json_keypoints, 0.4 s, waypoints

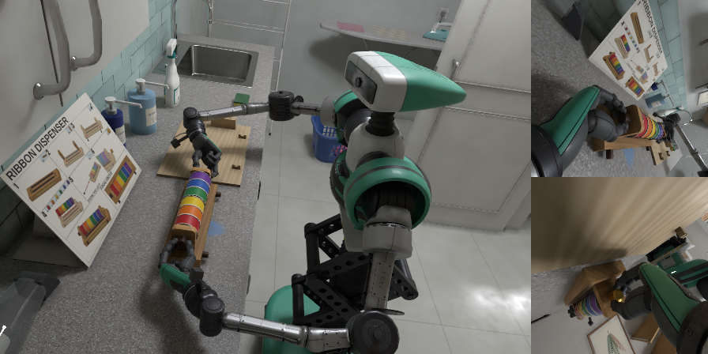R 522 -54 984, -1 100 -1, -79 -1 -61, 17, tips 15 30 124, 24 62 126, 6 63 125, -10 42 56, -22 42 51. L 517 259 987, 0 -100 0, -98 0 21, 15, tips 15 -32 124, 24 -63 126, 5 -61 125, -10 -43 56, -22 -41 51. Base. Camera 370 938 1725, -4 -81 -59, -99 -5 13
{"right": {"points": [523.7, -173.8, 984.8, 537.1, -53.6, 995.3, 507.8, -54.1, 972.6], "thumb": [14.6, 30.1, 124.1], "index": [23.9, 61.6, 125.6], "middle": [6.1, 62.9, 125.1], "ring": [-9.6, 42.0, 55.9], "little": [-22.1, 42.1, 50.6]}, "left": {"points": [517.2, 378.7, 987.0, 499.9, 258.7, 990.3, 534.4, 258.7, 982.9], "thumb": [15.0, -31.8, 124.2], "index": [24.0, -63.1, 126.0], "middle": [5.4, -61.0, 125.2], "ring": [-10.2, -42.6, 56.1], "little": [-21.7, -41.4, 51.2]}, "base": [0.0, 0.0, 0.000]}

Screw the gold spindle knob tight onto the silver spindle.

{"right": {"points": [523.7, -173.5, 984.1, 531.6, -53.4, 990.7, 512.8, -53.6, 979.4], "thumb": [17.4, 51.1, 116.7], "index": [22.0, 50.8, 121.4], "middle": [5.7, 52.7, 120.6], "ring": [-9.8, 41.8, 56.0], "little": [-21.7, 41.7, 50.7]}, "left": {"points": [516.7, 381.4, 986.6, 507.2, 261.3, 987.6, 528.0, 261.5, 985.3], "thumb": [15.7, -51.9, 116.9], "index": [22.1, -50.5, 121.5], "middle": [6.3, -52.4, 121.6], "ring": [-10.1, -43.7, 55.5], "little": [-21.3, -41.3, 51.4]}, "base": [0.0, 0.1, 0.000]}
